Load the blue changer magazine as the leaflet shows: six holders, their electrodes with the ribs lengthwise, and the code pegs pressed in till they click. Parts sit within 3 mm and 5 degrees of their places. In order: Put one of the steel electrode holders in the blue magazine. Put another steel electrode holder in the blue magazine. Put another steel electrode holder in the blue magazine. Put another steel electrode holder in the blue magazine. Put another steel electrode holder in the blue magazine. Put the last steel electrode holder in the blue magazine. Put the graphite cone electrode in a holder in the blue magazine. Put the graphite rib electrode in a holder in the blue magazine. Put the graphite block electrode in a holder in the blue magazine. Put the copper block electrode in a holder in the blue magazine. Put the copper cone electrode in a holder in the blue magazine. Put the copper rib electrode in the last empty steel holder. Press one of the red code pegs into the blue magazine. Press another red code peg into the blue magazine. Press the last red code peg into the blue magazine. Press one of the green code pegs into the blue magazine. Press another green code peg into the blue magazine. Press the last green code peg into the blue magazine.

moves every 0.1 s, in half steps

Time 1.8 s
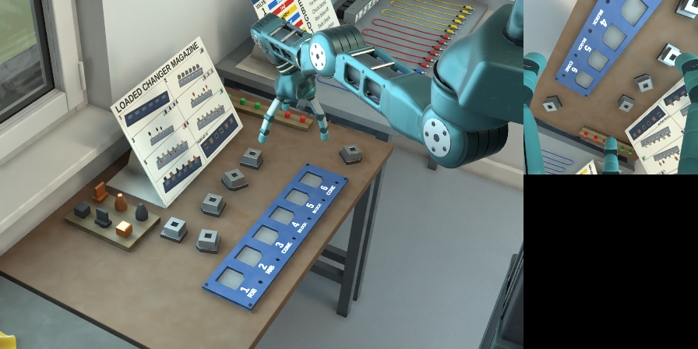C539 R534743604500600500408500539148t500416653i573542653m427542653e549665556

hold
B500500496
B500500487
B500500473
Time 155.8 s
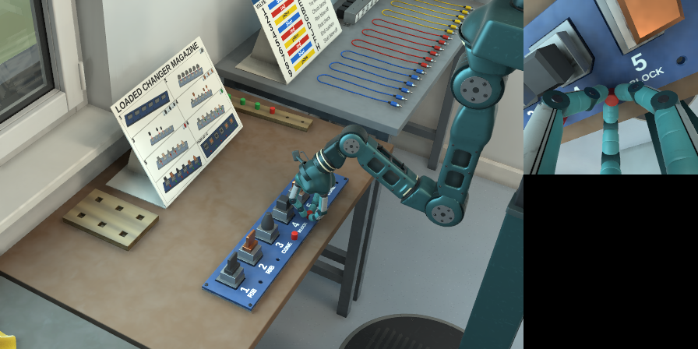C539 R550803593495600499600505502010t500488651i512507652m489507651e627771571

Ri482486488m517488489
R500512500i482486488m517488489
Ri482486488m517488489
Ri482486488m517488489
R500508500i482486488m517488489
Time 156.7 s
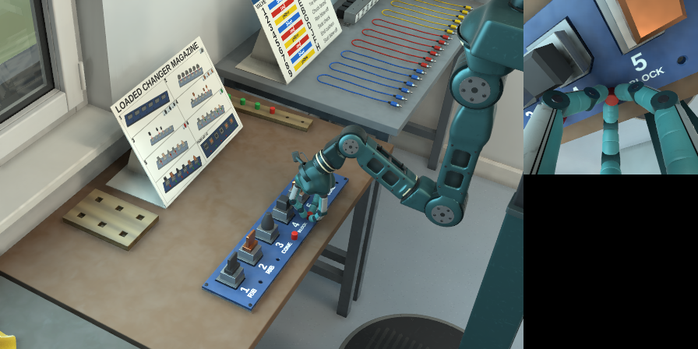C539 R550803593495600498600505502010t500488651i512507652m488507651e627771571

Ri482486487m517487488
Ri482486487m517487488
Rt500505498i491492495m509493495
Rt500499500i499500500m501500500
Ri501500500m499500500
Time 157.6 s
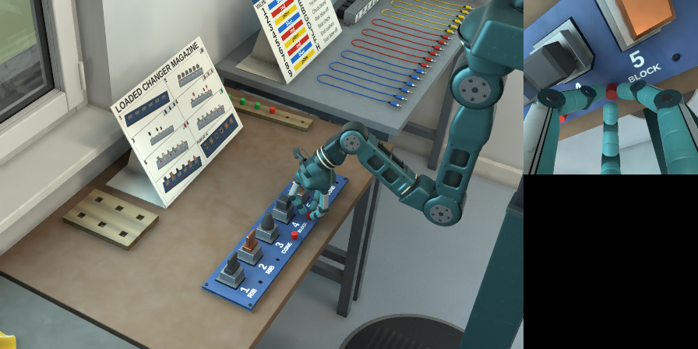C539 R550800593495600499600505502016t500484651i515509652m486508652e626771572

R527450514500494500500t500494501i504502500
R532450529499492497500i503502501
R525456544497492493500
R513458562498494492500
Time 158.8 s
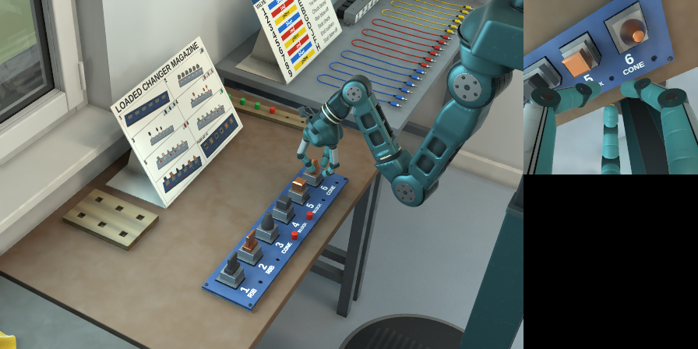C539 R557783616503600501600497506027t500478652i519511653m481511652e610769585

B514500500
B529500500
B544500499
B555500499
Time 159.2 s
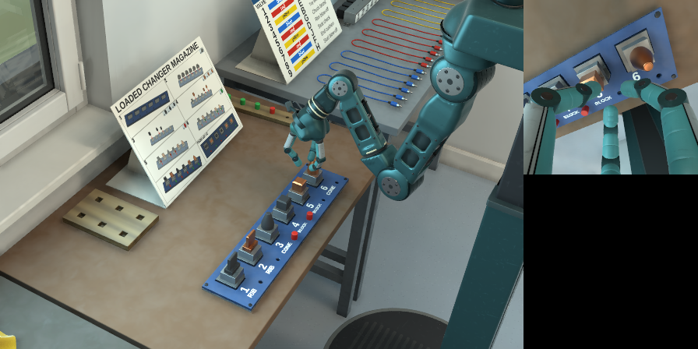C539 R546782622503600501600497506027t500478652i519511653m481511652e601769590

B560500499
B560500500
B555500500
B547500500
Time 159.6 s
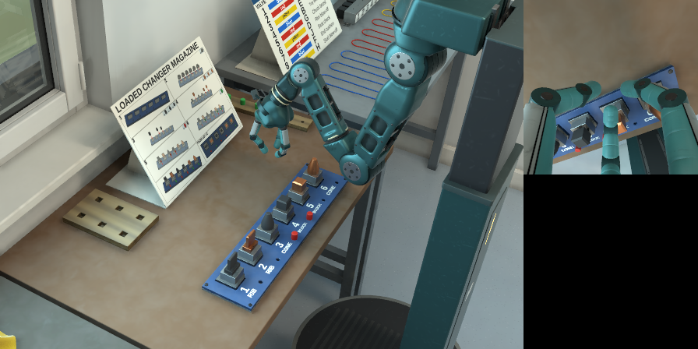C539 R525783635503600501600496506027t500478652i519511653m481511652e580769603

B534500500
B519500500
hold
hold
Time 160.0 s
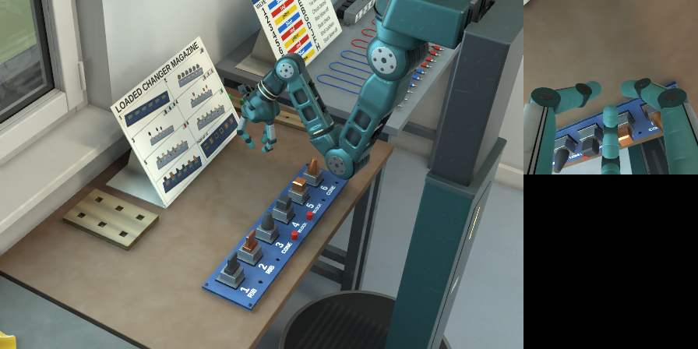C539 R519783639504600501600496506027t500478652i519511653m481511652e572769608

hold
hold
hold
R501504524
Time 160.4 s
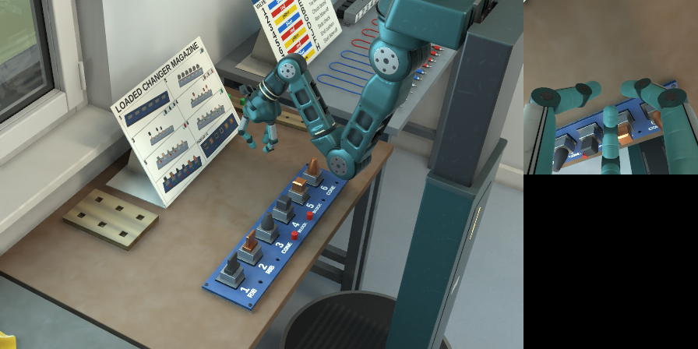C539 R519783639503600501600497506027t500478652i519511653m481511652e573769608

R507506549
R511512582499498502500
R513516609499496502500
R512518625499496502500
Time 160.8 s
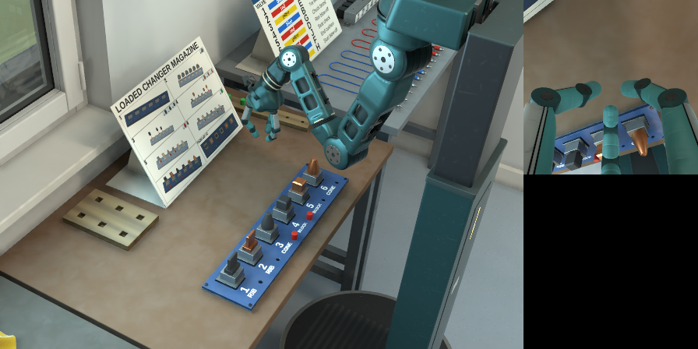C539 R521786657503600500600497508027t500478652i519511653m481511652e571767615

R515518629499496502500
R516518630501496503500
R517518628502496501500
R517518628500496500500
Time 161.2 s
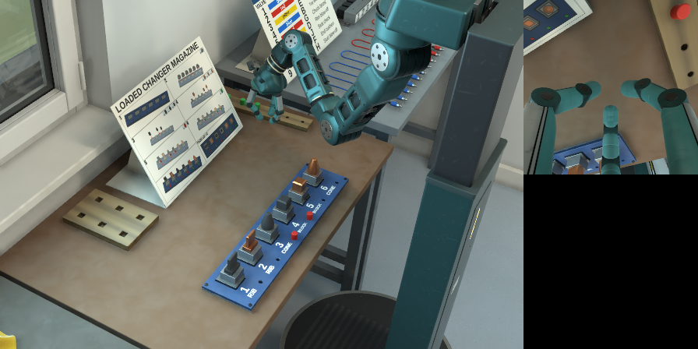C539 R524790684502600499599498510027t500478652i519511653m481511652e569760631

R517518628500496500500
R515518620502496501500
R515518605503496502500
R512524571
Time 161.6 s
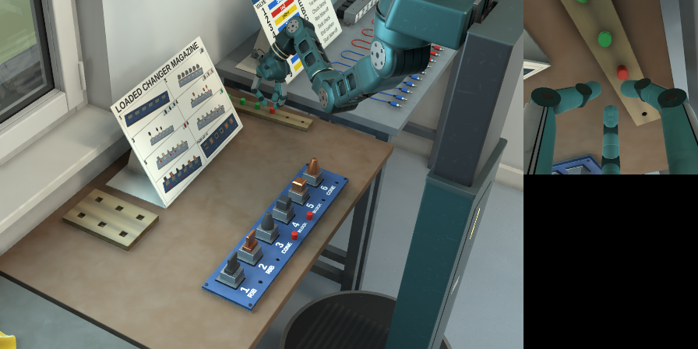C539 R528793708501600499599499513027t500478652i519511653m481511652e567749648

R506528539503500502500
R502522513
R498508503
hold
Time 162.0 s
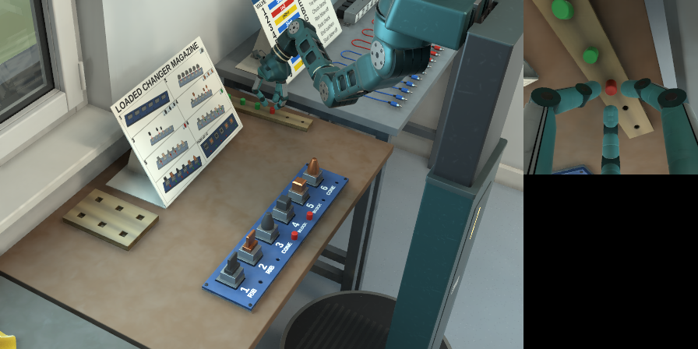C539 R528797711500600499599500513027t500478652i519511653m481511652e568746652

hold
R501510498502498501500
R502520497
R502526497
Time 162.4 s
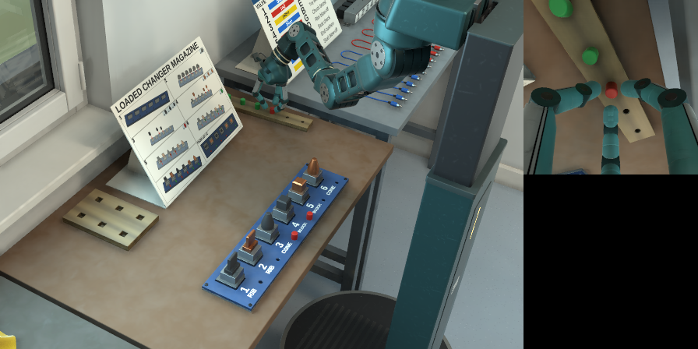C539 R528800710500600500599500514027t500478652i519511653m481511652e568747651

R500522500
R500514500
R500506500
hold
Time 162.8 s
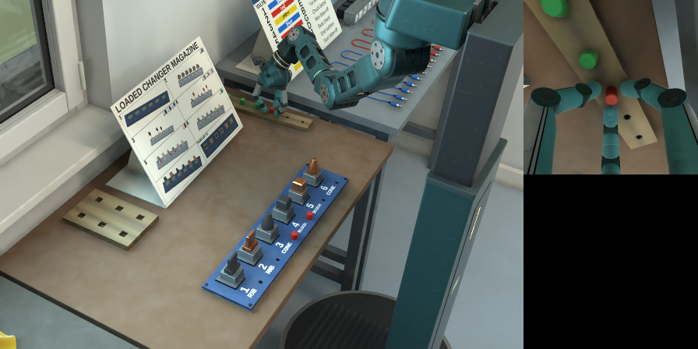C539 R528802710500600500599500514027t500478652i519511653m481511652e568747651

R502500501
Rt500502501i497498500m502499501
Rt500507501i492496500m507496501
Rt500505500i497498499m503498500
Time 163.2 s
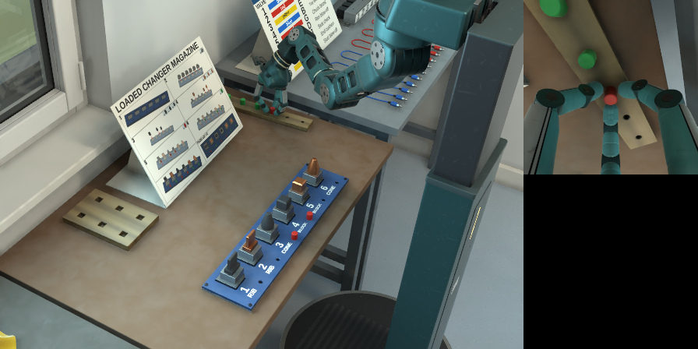C539 R528802710500600500599500514019t500482653i515509653m484509653e568747651

Rt500506497i492495496m508496496
Rt500503500i498499500m503498500
Ri500500501m501499501
Rt500504498i495497497m506497497
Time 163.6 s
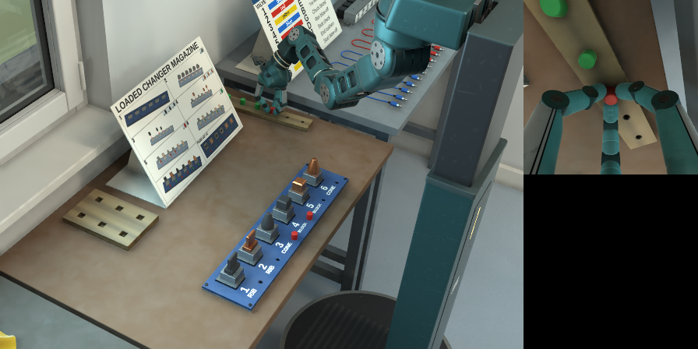C539 R528802710500600500599500514014t500485653i513508653m487508653e568747651

Rt500510494i487493492m513492491
Rt500513492i483490489m518490488
R500498500
R498494499m516491490
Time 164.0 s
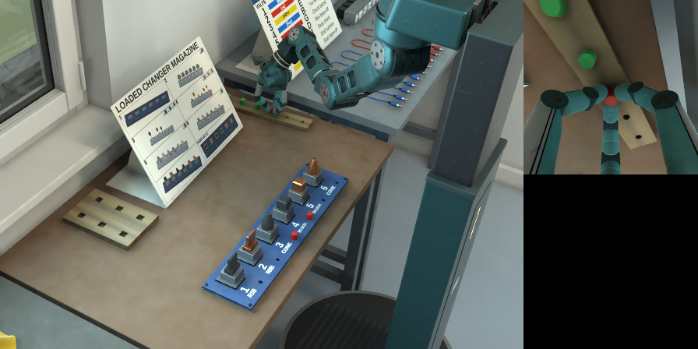C539 R528802710500600500599500514010t500487651i512507651m488507651e568747651

R498482499
R499472497
R499466490
R495466478498498499500
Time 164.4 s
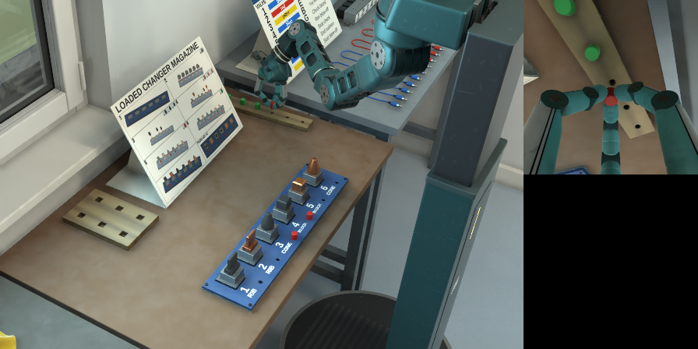C539 R528796709500600500599500514010t500487651i512507651m488507651e568747650

R489470446496492500500
R484474415496486500500
R483480391494484499500
R483484379494484499500
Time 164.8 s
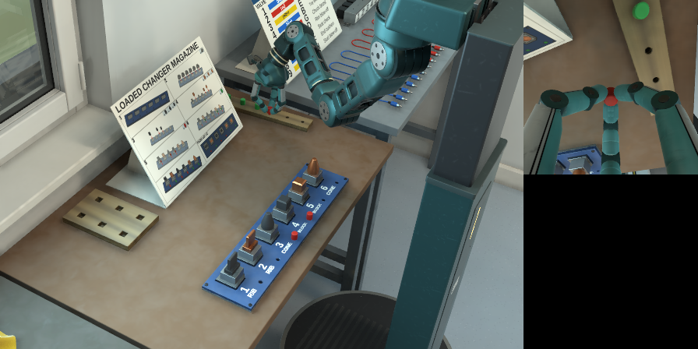C539 R525791691500600498597500523010t500487651i512507651m488507651e568754642

R486488374496484500500
R489490373497484501500
R488488375499484502500
R486486374501486503500
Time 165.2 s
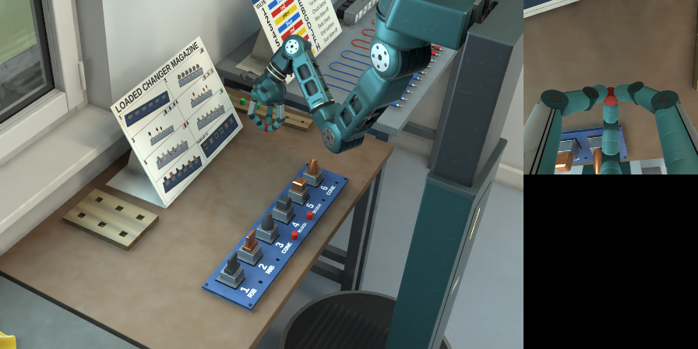C539 R523788665500600498594501534010t500487651i512507651m488507651e569763626

R484484373501486503500
R484484373500486504500
R485484376500486504500
R486482374498486503500
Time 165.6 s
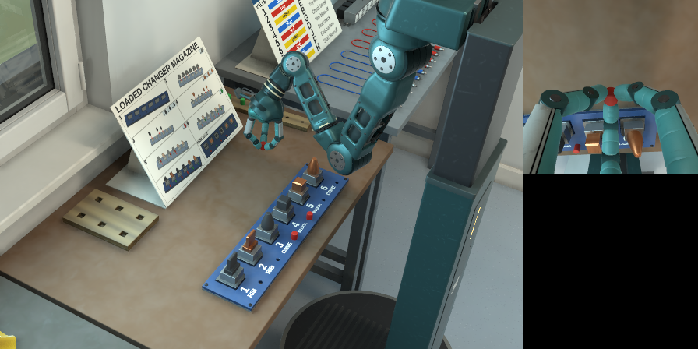C539 R520785639497600499590503543010t500487651i512507651m488507651e573768611

R488482375496484502500
R489482373496482502500
R491484374496480500500
R492484375496480500500
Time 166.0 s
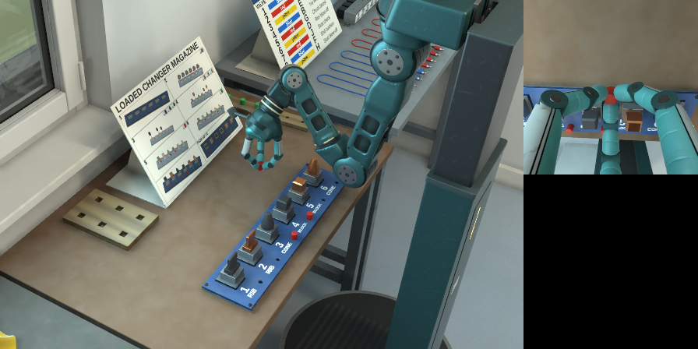C539 R518781613497600497584504554010t500487651i512507651m488507651e576770602

R497486376497480498500
R498486374499478497500
R501486373502478497500
R502488372504478498500
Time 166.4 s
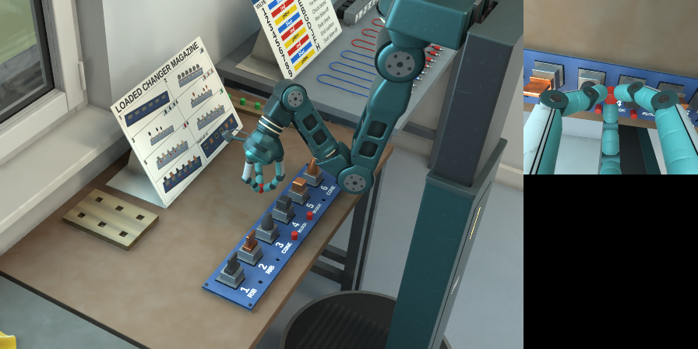C539 R518778588499600499575501566010t500487651i512507651m488507651e576770596

R507490370503478499500
R511494373502478501500
R512500374502478501500
R512510374502478501500
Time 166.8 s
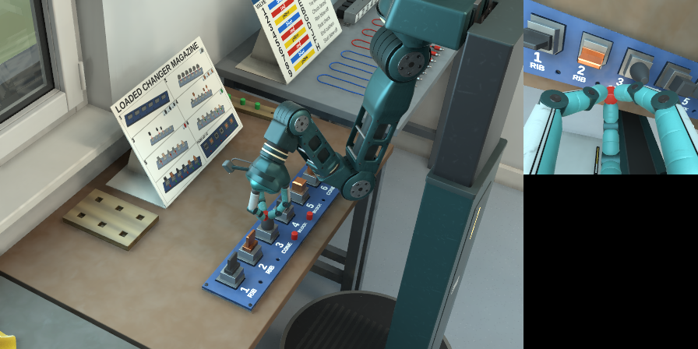C539 R521778562499600502564499577010t500487651i512507651m488507651e573770590

R506528379501478503500
R502548391499478502500
R495570412498480499500
R489584434497484498500
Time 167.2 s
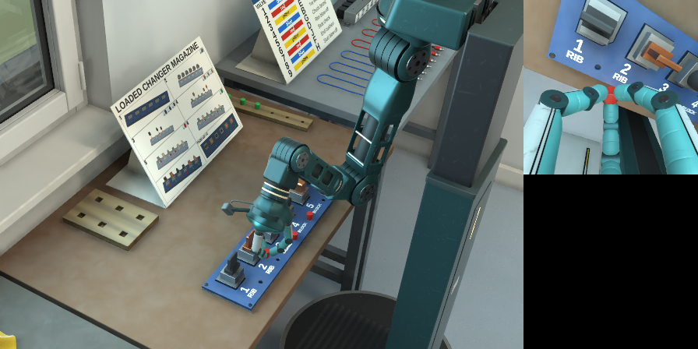C539 R521789541499600503552498586010t500487651i512507651m488507651e574769585

R488580462497490498500
R492560483496494500500
R496532495t500511494m517491489
R500512500497500501500
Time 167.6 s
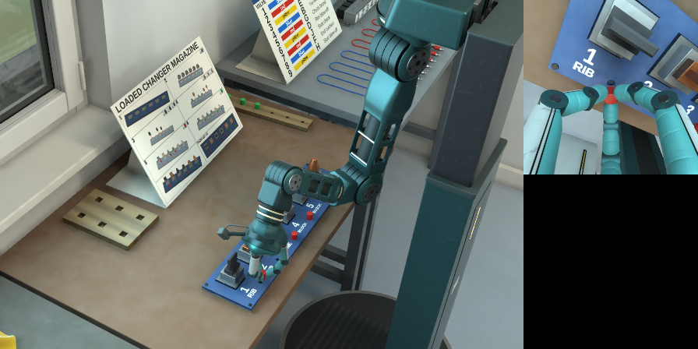C539 R520799538500600501549499587010t500487651i512507651m488507651e577770587

R500502500
hold
hold
hold
R497508501499500502500
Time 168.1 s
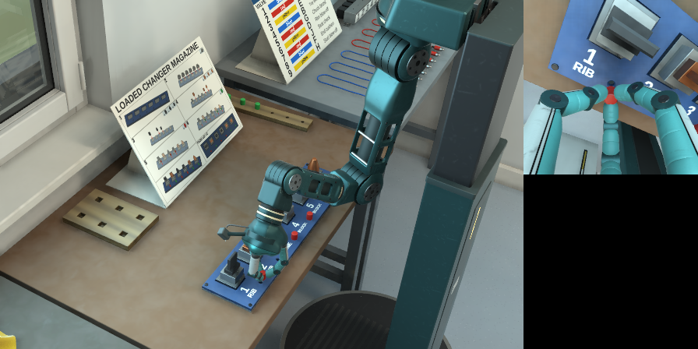C539 R520799537500600500549500587010t500487651i512507651m488507651e577770587

R494514501500500504500
R496518502
R497518501
R499520502
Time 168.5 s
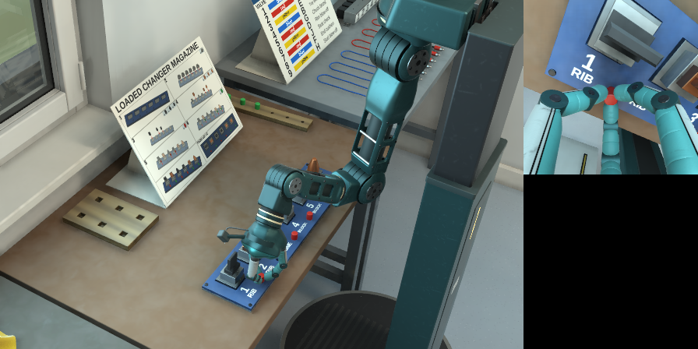C539 R519802538498600500549501587010t500487651i511507650m488507651e579770588

R499524502
hold
hold
hold
R500504500
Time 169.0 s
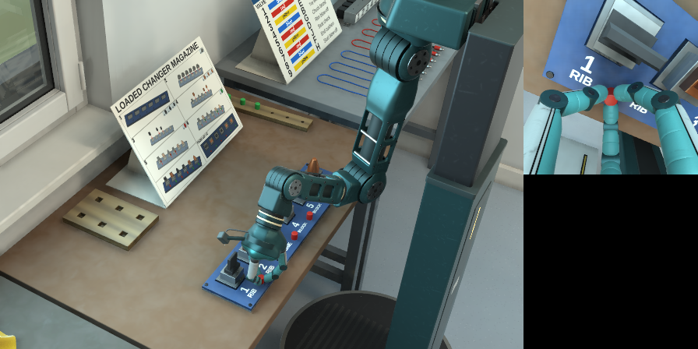C539 R519803538498600500549502587010t500487651i511506650m488507650e579770588

R500498500
R498496499
hold
hold
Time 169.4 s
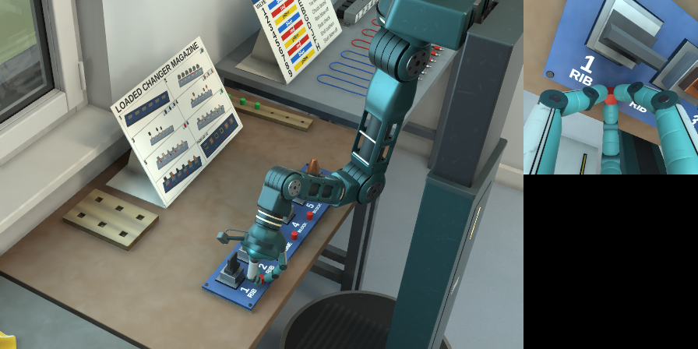C539 R519803538498600500549501587010t500487651i511507651m488507651e579770588

Rt500508496i488494493m513493493
R498500499t500503499i496498498m505498498
Rt500499500i501500500m499500500
R500494500t500499500
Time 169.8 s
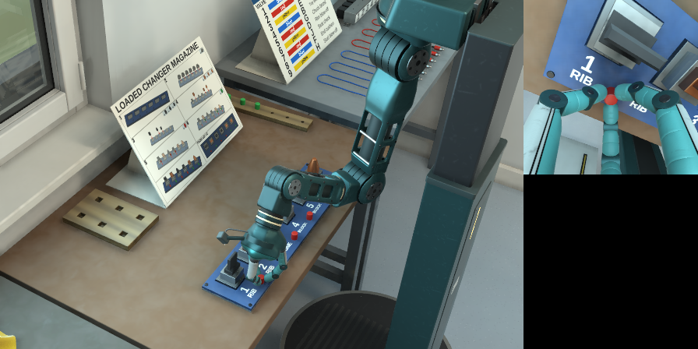C539 R519803538498600500549501587013t500486651i513507651m486508651e579770588

R502478501t500498500i501501500m499501500
R502456504502502501500t500498500i502501500m499501500
R509428520504506500500t500496500i503502500m497502500
R514414542506512501500t500495501i504503501m496502501
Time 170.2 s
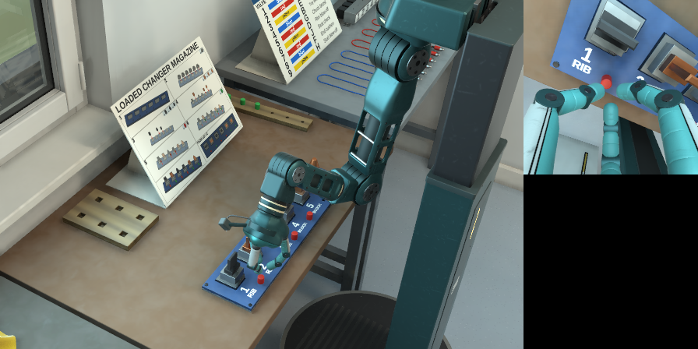C539 R520792540497600502551500586019t500482651i515509651m484509651e577770586

R515418568507520500500t500496501i504502501m496502501
R510432591508528498500t500497501i503502501
R498454609508532498500
R491476621507536497500
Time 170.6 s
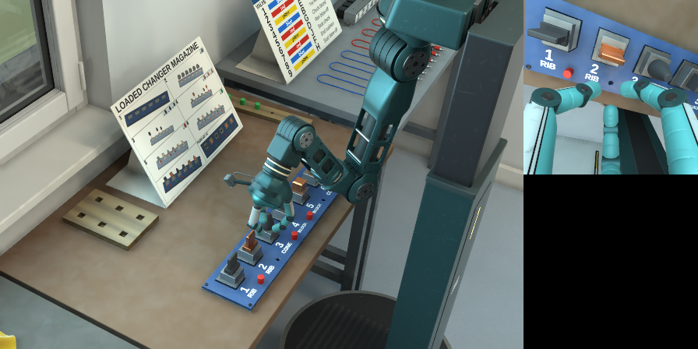C539 R521779560498600506567497574026t500479652i518511652m482511652e574770587

R488492626506536494500t500499500
R486502625503534495500
R486508625502534497500
R489510627502534497500
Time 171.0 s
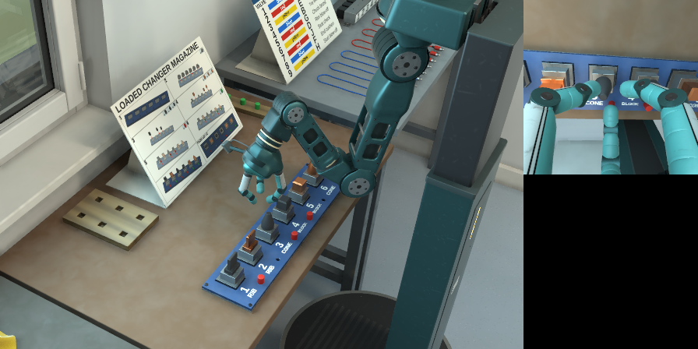C539 R518779585502600507583494555027t500478652i518511652m482511652e575770593

R491510629501534498500
R491510629502532501500
R493508630501530503500
R494506628502528504500
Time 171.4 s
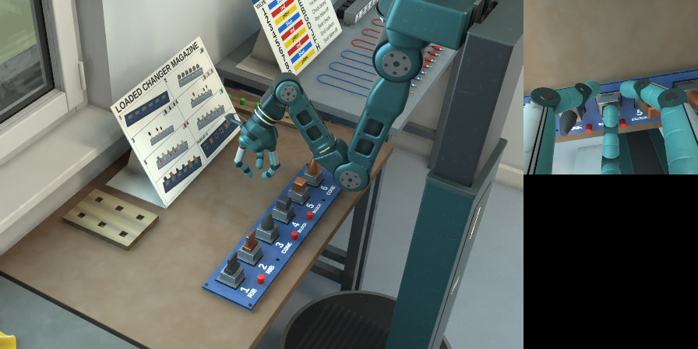C539 R516781611503600505593495536027t500478652i518511652m481511652e575770599

R497506627502528504500
R497506627502526504500
R498506628501526503500
R500504629498524503500
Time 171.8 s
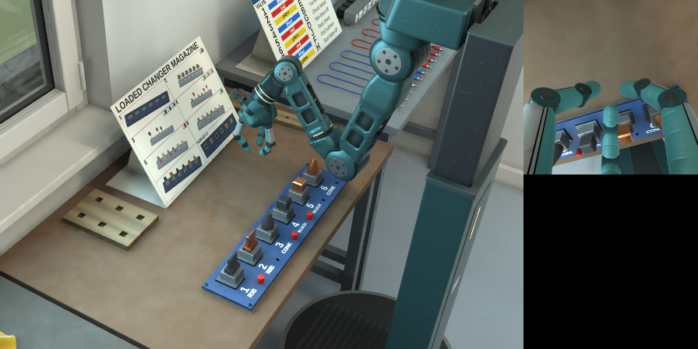C539 R516782637502600504598497518027t500478652i518511652m481511652e571769607

R503506629496524502500
R505508630496524502500
R504510627494524501500
R501510628493522500500
